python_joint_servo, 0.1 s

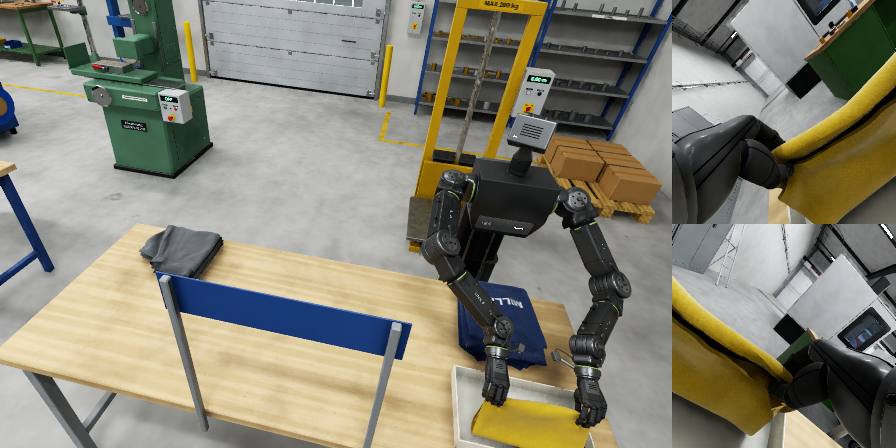R joints 80 13 -117 69 19 -51 106, 683 -45 137, 36 -1 -93, 93 -3 36, 2, tips 20 34 103, 19 51 106, 4 47 105, -10 42 102, -23 44 92. L joints 47 30 -57 74 10 -42 54, 693 179 138, 36 -1 -93, -93 3 -36, 4, tips 11 -34 103, 18 -49 105, 3 -51 106, -11 -47 104, -23 -45 92. Torso joints 842. Base. Camera 1355 -468 1155, -81 -10 -58, -17 98 7
right.servo_j([1.397, 0.220, -2.041, 1.201, 0.325, -0.886, 1.842])
right.gripper.move(0.002)
right.move_thumb(0.020, 0.034, 0.103)
right.move_index(0.019, 0.051, 0.106)
right.move_middle(0.004, 0.047, 0.105)
right.move_ring(-0.010, 0.042, 0.102)
right.move_little(-0.023, 0.044, 0.092)
left.servo_j([0.823, 0.521, -1.003, 1.294, 0.172, -0.732, 0.941])
left.gripper.move(0.004)
left.move_thumb(0.011, -0.034, 0.103)
left.move_index(0.018, -0.049, 0.105)
left.move_middle(0.003, -0.051, 0.106)
left.move_ring(-0.011, -0.047, 0.104)
left.move_little(-0.023, -0.045, 0.092)
torso.move(0.842)
base.move(0.000, 0.000, 0.000)

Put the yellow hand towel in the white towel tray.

right.servo_j([1.356, 0.241, -2.022, 1.247, 0.265, -0.926, 1.866])
right.gripper.move(0.000)
right.move_thumb(0.016, 0.052, 0.095)
right.move_index(0.017, 0.036, 0.100)
right.move_middle(0.004, 0.042, 0.103)
right.move_ring(-0.011, 0.042, 0.102)
left.servo_j([0.770, 0.540, -0.994, 1.340, 0.122, -0.736, 0.978])
left.gripper.move(0.000)
left.move_thumb(0.015, -0.051, 0.095)
left.move_index(0.017, -0.038, 0.101)
left.move_middle(0.004, -0.043, 0.102)
left.move_ring(-0.011, -0.044, 0.103)
